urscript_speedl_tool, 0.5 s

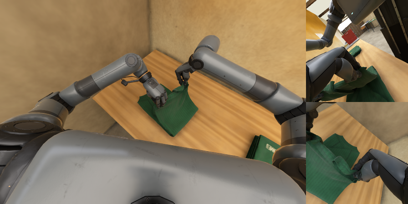R 172 465 371, 24 94 -25, -67 34 66, 0, tips 14 38 124, 24 52 126, 6 57 127, -13 48 121. L 28 465 232, 24 94 -25, -67 35 66, 3, tips 15 -32 124, 24 -51 125, 6 -53 127, -13 -49 121. Base. Head 9 62. Camera 671, 0 88 47, 100 0 0

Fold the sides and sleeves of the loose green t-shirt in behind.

speedl(in_tool([-0.002, 0.090, 0.017, 0.15, 0.01, 0.00]), a=5) # right
rq_move(255) # right
set_thumb([0.000, 0.000, 0.000]) # right
set_index([0.000, 0.000, 0.000]) # right
set_middle([0.000, 0.000, 0.000]) # right
set_ring([0.000, 0.000, 0.000]) # right
speedl(in_tool([-0.001, 0.091, 0.017, 0.15, -0.01, 0.01]), a=5) # left
rq_move(255) # left
set_thumb([0.000, 0.000, 0.000]) # left
set_index([0.000, 0.000, 0.000]) # left
set_middle([0.000, 0.000, 0.000]) # left
set_ring([0.000, 0.000, 0.000]) # left
set_base([0.000, 0.000, 0.000])
set_head([0.00, 0.00])
